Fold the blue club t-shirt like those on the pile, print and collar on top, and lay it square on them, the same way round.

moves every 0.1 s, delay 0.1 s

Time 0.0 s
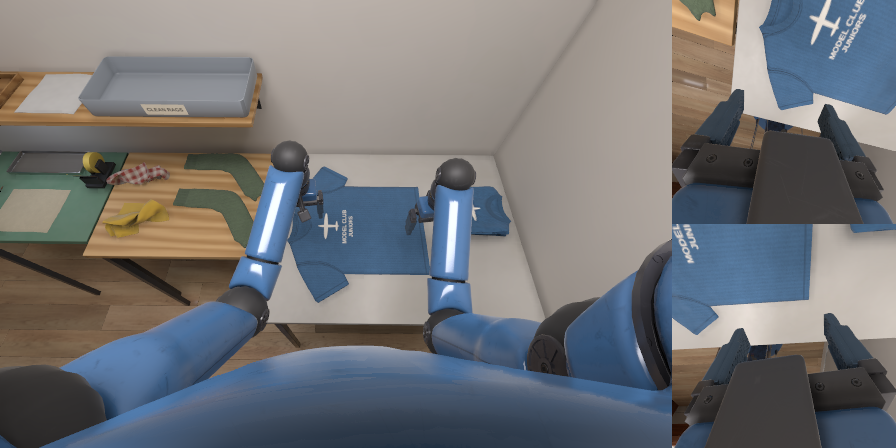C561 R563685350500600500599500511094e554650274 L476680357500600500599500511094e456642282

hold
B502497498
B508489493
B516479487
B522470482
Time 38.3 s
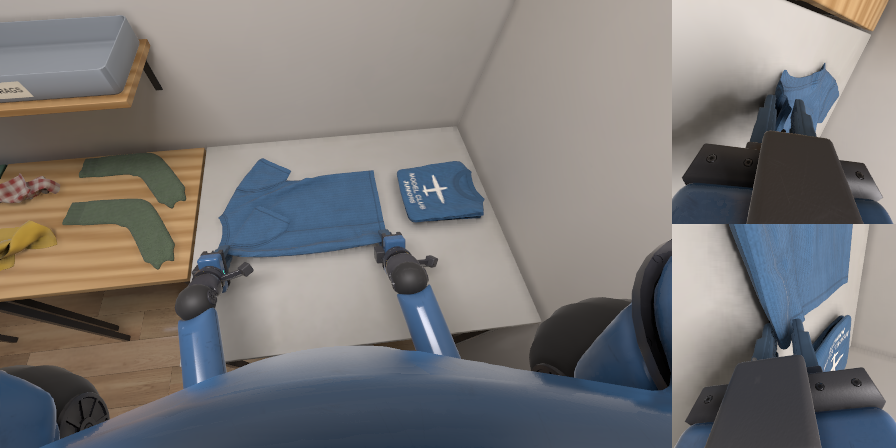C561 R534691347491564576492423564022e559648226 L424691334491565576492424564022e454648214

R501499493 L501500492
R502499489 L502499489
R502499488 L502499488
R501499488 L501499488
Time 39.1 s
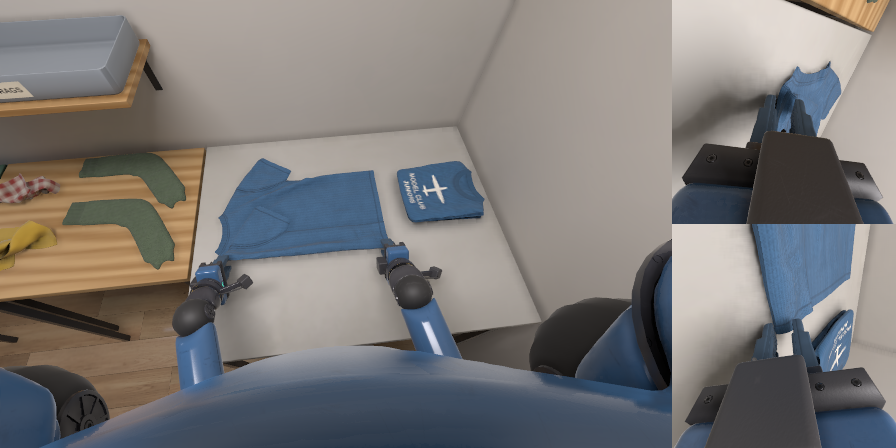C561 R535690339491564576492423564022e562645218 L425690326491565576492424564022e458645207

R500480495494500499500 L500480495494500500500
R500476499491500499513 L500476498491500499513
R500477500491500499500 L500478500491500499500
R500481500492500499518 L500482501493500499511
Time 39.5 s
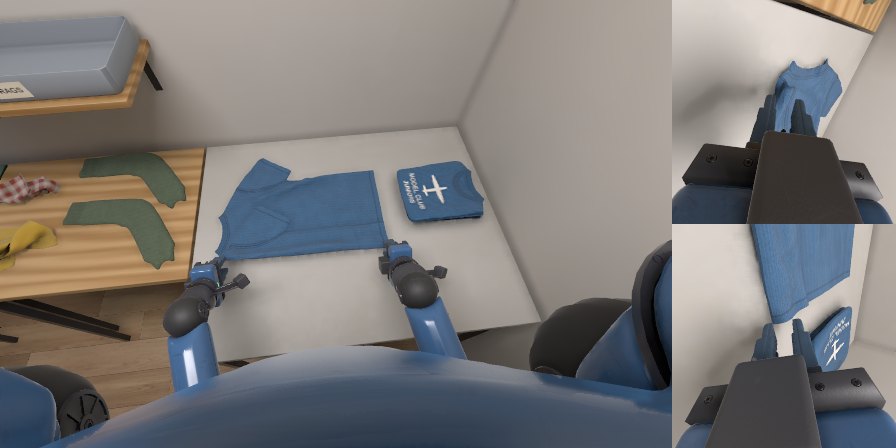C561 R535683336492570571492429570022e562645218 L425683323492570571492429570029e457645207

R500485500494500499500 L500485500494500499500
R500490500496500500500 L500489499
R500496500 L500495499498500500500
L500499500
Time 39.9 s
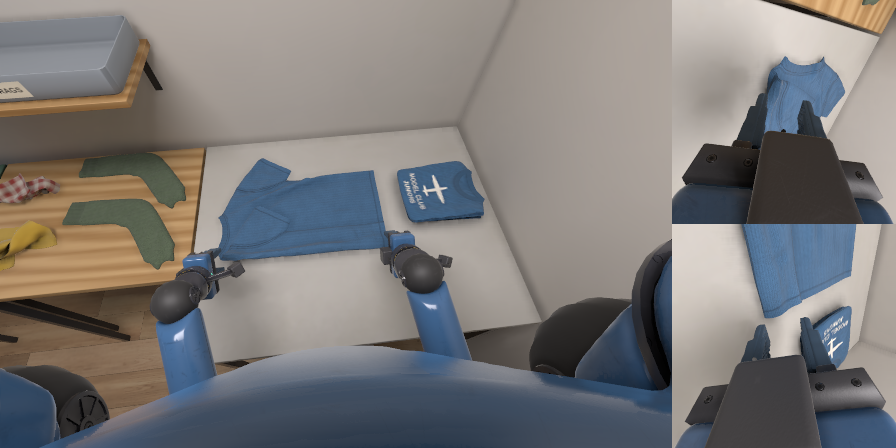C561 R535677336493577564491436576040e561647223 L425676323493576564491435576040e455647211

hold
hold
hold
R499499505499500500500 L502499508500498498500
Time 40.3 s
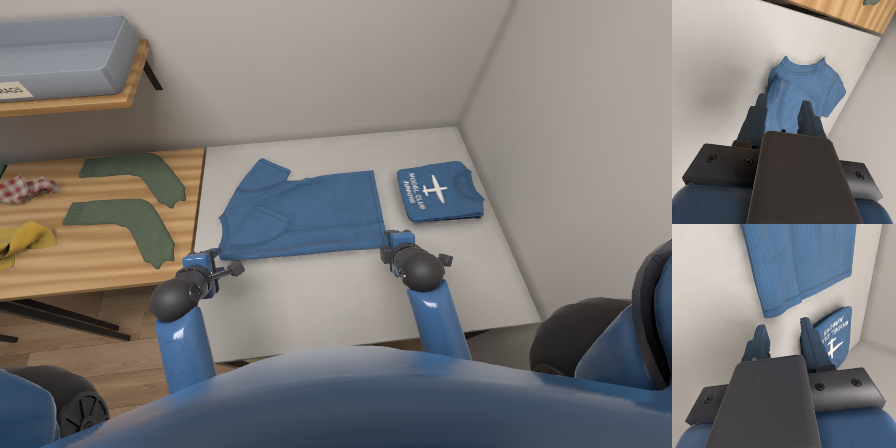C561 R535676336493577564491436576040e560647223 L425676323492577564491436576040e455647211

R498497511497500500500 L503497516499496496500
R498497515495500499500 L503497521498495495500
R498498517495500499500 L504497524497495495500
R497497519495500499500 L504497526497494494500
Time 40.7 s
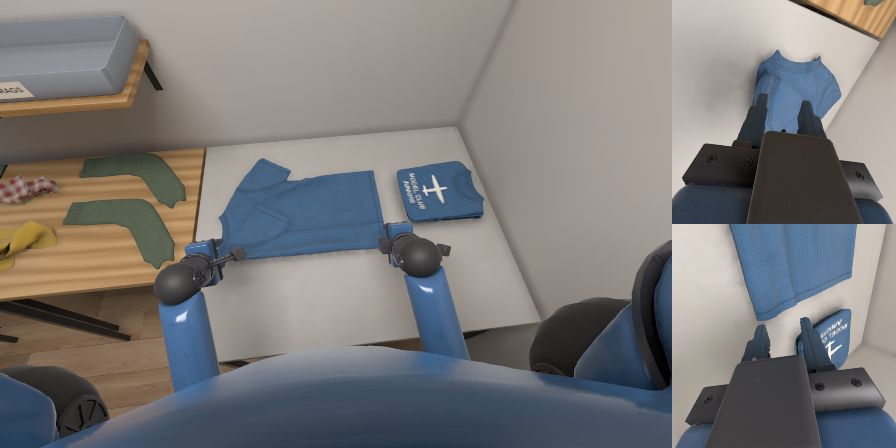C561 R534675341493580560490440579040e558649230 L426675330493578562483438577040e451649218

R497496520494500499500 L505496527497493493500
R497496521493500499500 L505495529497493493500
R497496522493500500500 L505495531497493493500
R497495523493500500500 L506495533496493492500
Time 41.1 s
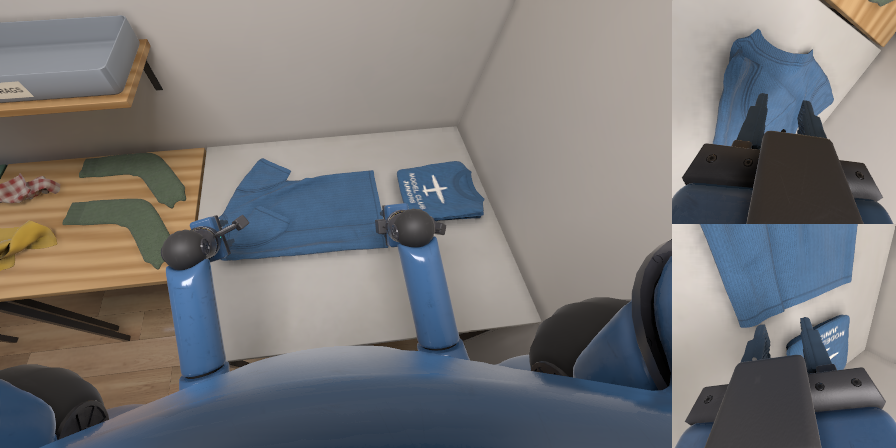C561 R533674350494585552490448585040e554652245 L428674343495582557469444577040e447652233

R496495524493500499500 L506495535496493492500
R496495525492500499500 L506494536497492492500
R497495526492500499500 L506494536497491492500
R497495526492500499500 L507494536496492491500
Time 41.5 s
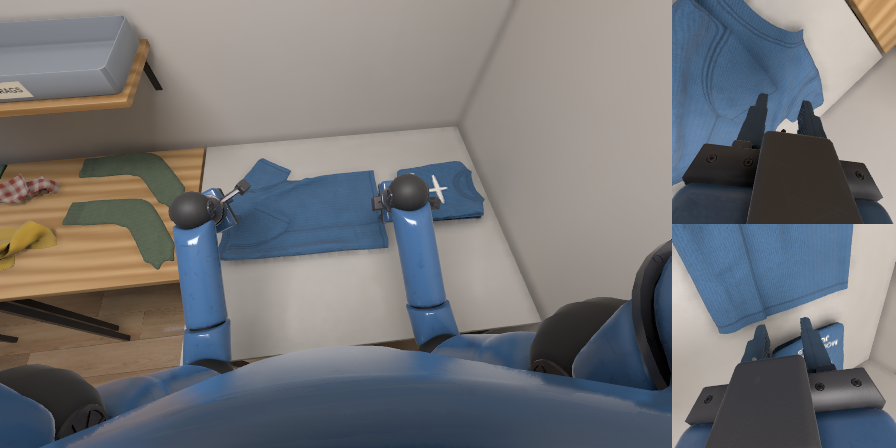C561 R531672361495591542489458590040e550652263 L431671358499585552453453575040e443652252

R496495526492500499500 L507494536496492491500
R496494527493500499500 L506494537496491491500
R496494527493500499500 L506495537496491492500
R496495526492500499500 L506494536497492492500
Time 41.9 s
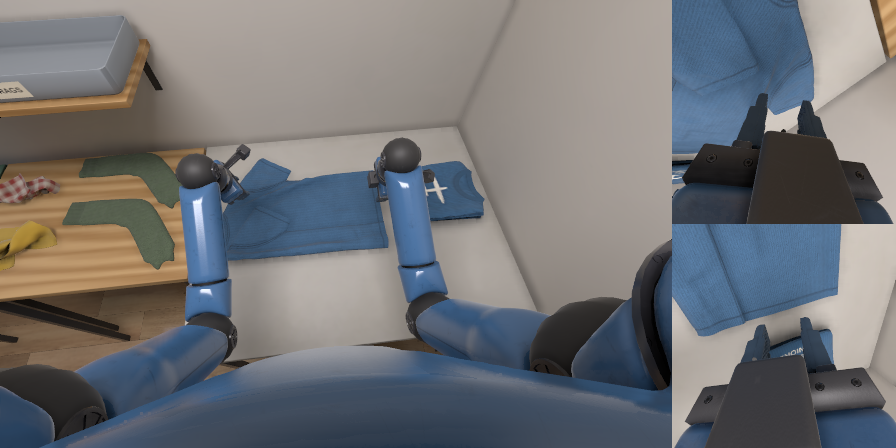C561 R530670373497595531489469594040e546648281 L434669375504588547438466570040e441647271

R496495525492500499500 L506494536497492492500
R496495525493500499500 L506494535497492492500
R497495525493500499500 L506494534497492492500
R497495524493500499500 L506494533497492492500
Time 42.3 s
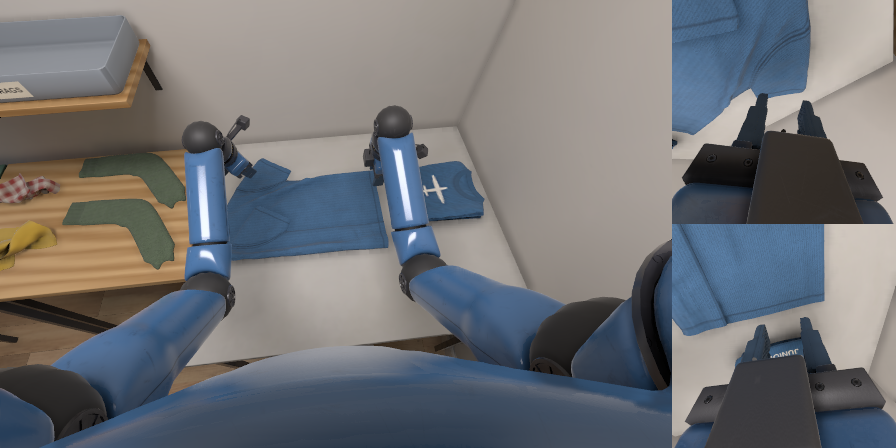C561 R528668384498598519488481597040e543640298 L437667391509590543426478563040e440639288

R497495522494500499500 L505495532497493492500
R497495520494500500500 L505495530497493493500
R497495520494500500500 L504495528497493494500
R497495518495500499500 L505495525498494494500
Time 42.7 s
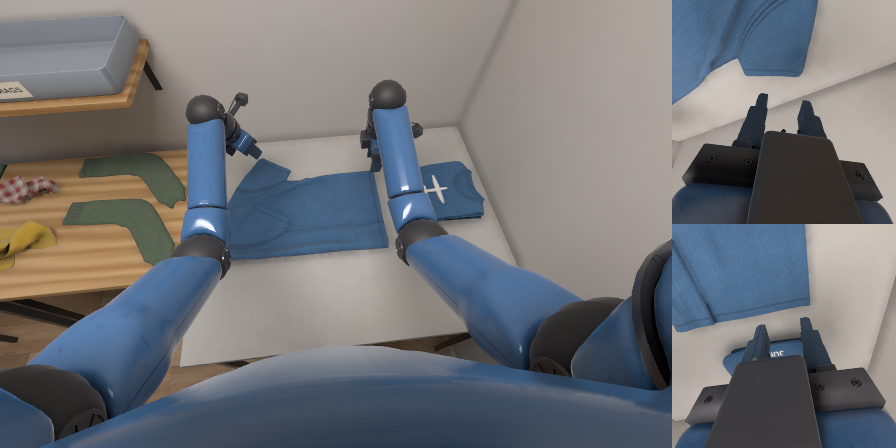C561 R527666394499600508488491599040e541630312 L439665405515591539417490555040e439628302

R497496517495500499500 L504496523498495494500
R498497515496500500500 L503496520498495495500
R499497512497500500500 L503496517499496496500
R499498506 L502498510500498498500
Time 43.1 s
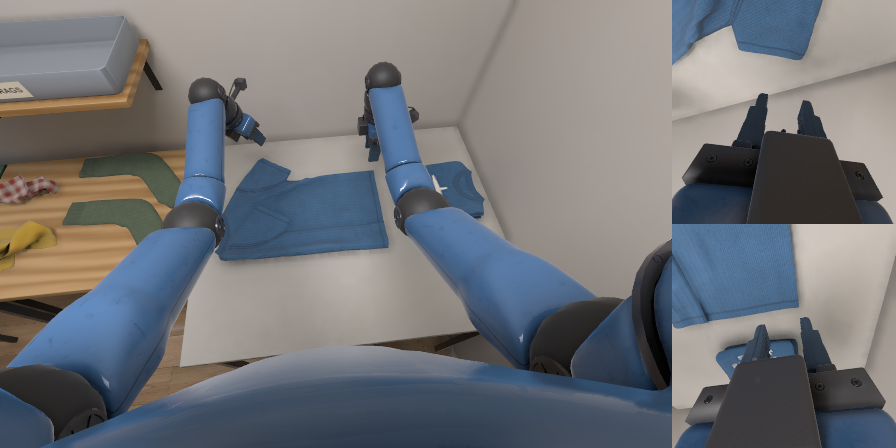C561 R526665401500600501488499599040e540619322 L441663415519591537412499548040e438617313

R499498502
R500499499500500500500 L500499499
R500499499
hold
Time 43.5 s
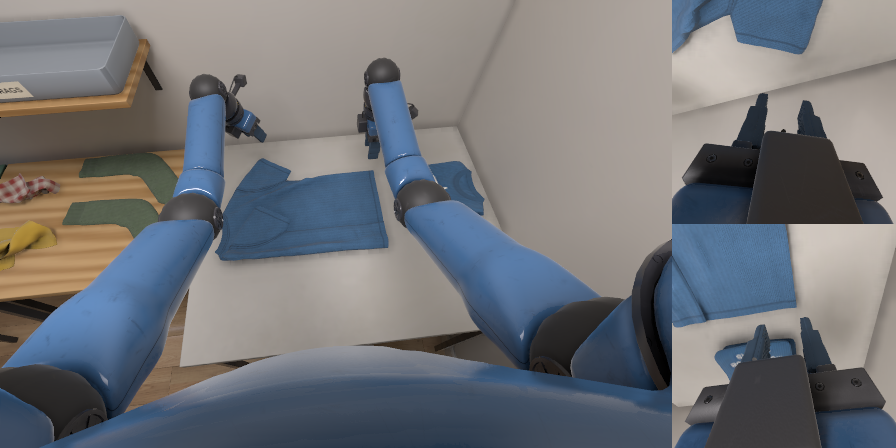C561 R525664403500600500488500599040e539616324 L441663417520591537412500547040e437613315

hold
R500502500 L500502500
R500508500e500508500 L500508500e500508500
R500516500e500517500 L500515500e500517500
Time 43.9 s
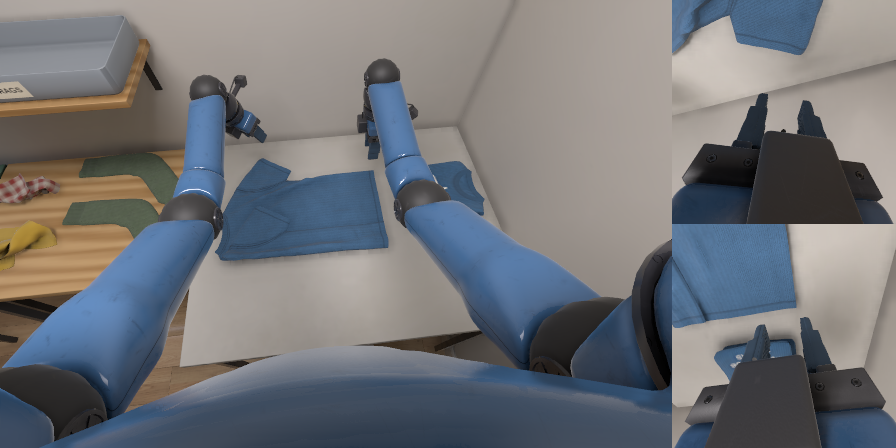C561 R525665403500600500488500599040e539616324 L441664417520591537412500547040e437613315

R500522500e500522500 L500522500e500522500
R500525500e500522500 L500525500e500521500
R500524500e500521499 L500524500e500520500
R500521500e500520500 L500521500e500520500
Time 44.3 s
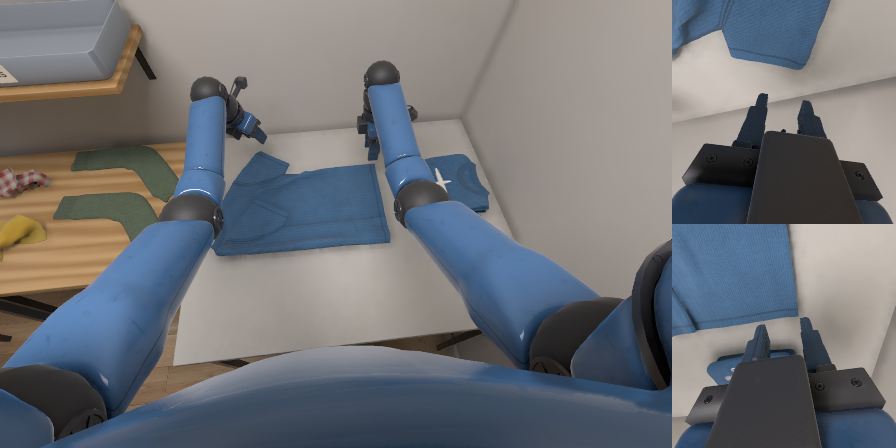C561 R525666402500600500488500599040e539615324 L441665416520591537412500547040e437612315

R500518500e500520500 L500518499e500520500
R500516499e500520500 L500516499e500520500
R500512500e500519500 L500512500e500519501
hold
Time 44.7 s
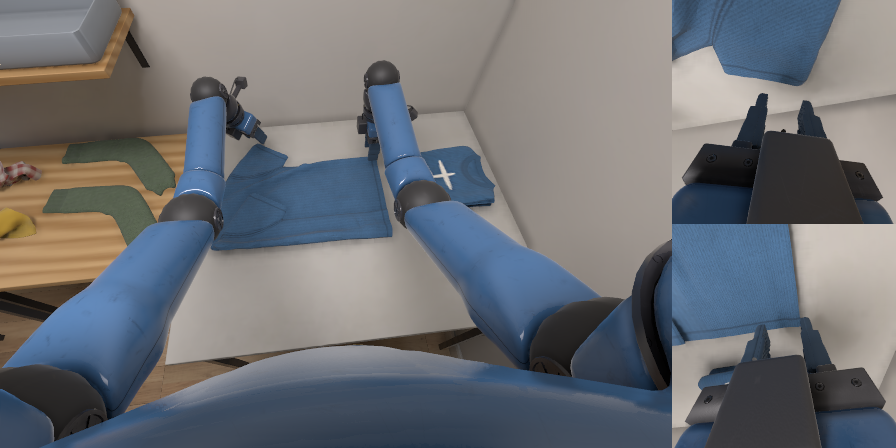C561 R525665403500600500488500599040e539615324 L441664416520591537412500547040e437612315

hold
hold
hold
hold
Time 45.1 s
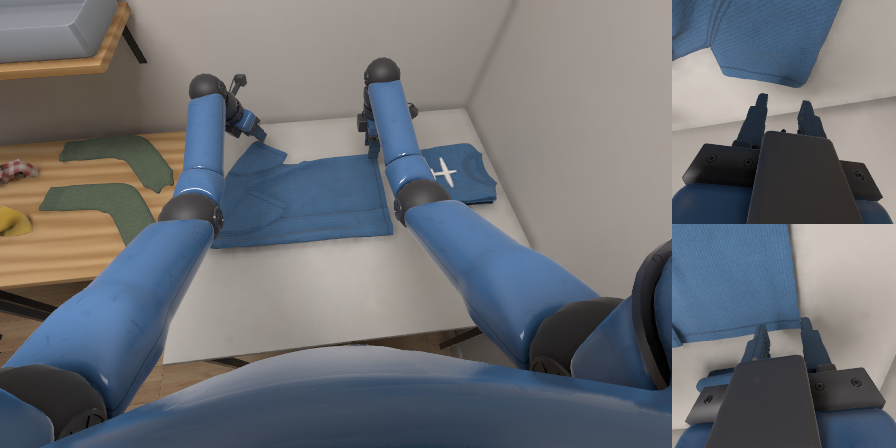C561 R525664403500600500488500599040e539616325 L441663417520591537412500547040e437613315

R500507499 L499508500
R500514499 L498514499
R500515500 L497514499
R501513500 L498513499
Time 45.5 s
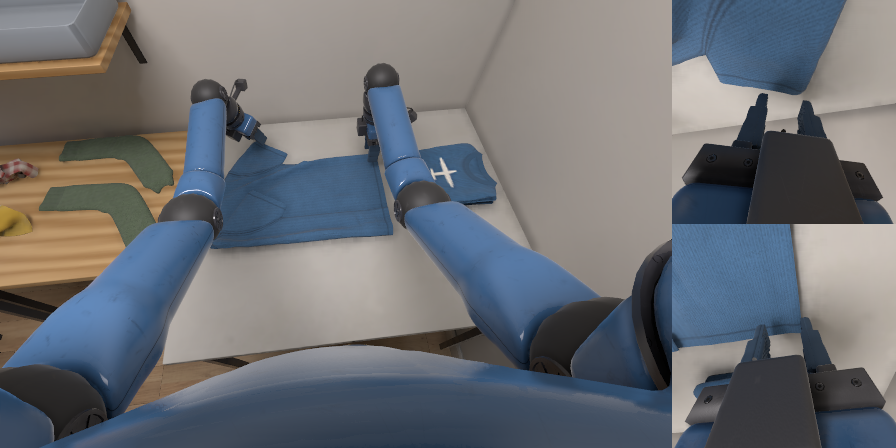C561 R525668403500600500488500599040e539617324 L440667416520591537412500547040e437614315

R501511499 L498511500
R500511499 L498510500
R500510500 L499508500
R500508500 L499508499
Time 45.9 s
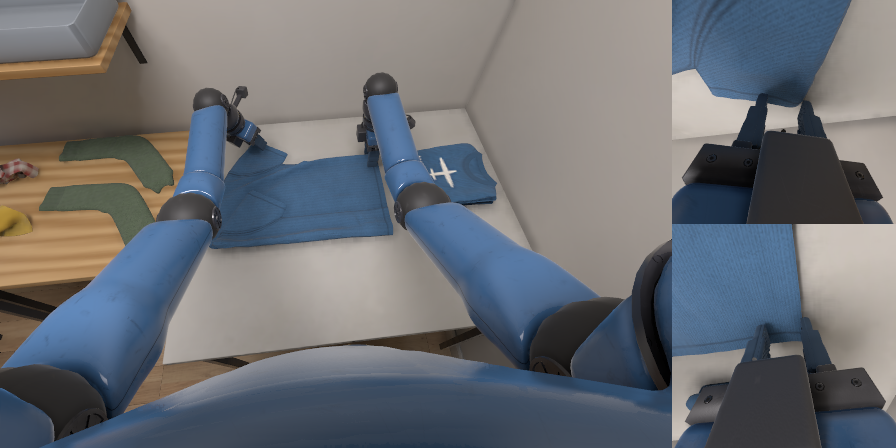C561 R525673403500600500488500599040e539617324 L440672416520591537412500547040e437613315

R500506500 L499507500
R500505500 L499505500
L500502500
hold
